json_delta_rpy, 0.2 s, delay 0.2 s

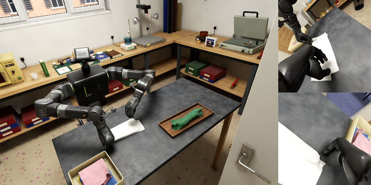R 590 -122 31, -33 8 -94, 94 0 -33, 0, tips 19 44 124, 23 54 127, 8 49 126, -12 47 121, -27 49 109. L 499 104 65, 0 -2 -100, -10 100 -2, 25, tips 15 -27 124, 21 -67 125, 4 -66 126, -13 -66 121, -28 -69 109. Base. Camera 1292 -344 823, -70 47 -54, 59 80 -8

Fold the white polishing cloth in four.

{"left": {"position": {"x": -1.5, "y": 0.1, "z": -1.6}, "rotation": {"roll": 0.1, "pitch": 0.1, "yaw": -1.4}, "grip": 0.25}}
